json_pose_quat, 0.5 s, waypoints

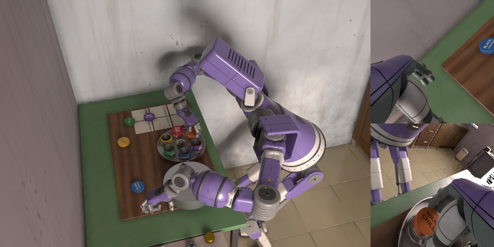R 342 -155 63, 0 0 -100, -50 86 0, 52, tips 15 13 124, 23 80 125, 6 80 125, -10 42 56. L 559 301 116, 0 0 -100, -99 17 0, 79, tips 15 1 125, 24 -93 126, 6 -94 126, -10 -40 66. Base. Camera 572 1262 1396, -10 -74 -67, -98 18 -5
{"right": {"position": [0.342, -0.155, 0.063], "rotation": [0.001, -0.260, 0.966, 0.000], "gripper": 0.052, "thumb": [0.015, 0.013, 0.124], "index": [0.023, 0.080, 0.125], "middle": [0.006, 0.080, 0.125], "ring": [-0.010, 0.042, 0.056]}, "left": {"position": [0.559, 0.301, 0.116], "rotation": [0.002, 0.644, -0.765, -0.001], "gripper": 0.079, "thumb": [0.015, 0.001, 0.125], "index": [0.024, -0.093, 0.126], "middle": [0.006, -0.094, 0.126], "ring": [-0.010, -0.040, 0.066]}, "base": [0.000, 0.000, 0.000]}

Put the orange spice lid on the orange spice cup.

{"right": {"position": [0.340, -0.155, 0.067], "gripper": 0.057, "thumb": [0.015, 0.011, 0.124], "index": [0.024, 0.083, 0.125], "middle": [0.006, 0.083, 0.125]}, "left": {"position": [0.560, 0.301, 0.116], "rotation": [0.005, 0.643, -0.765, -0.002]}}
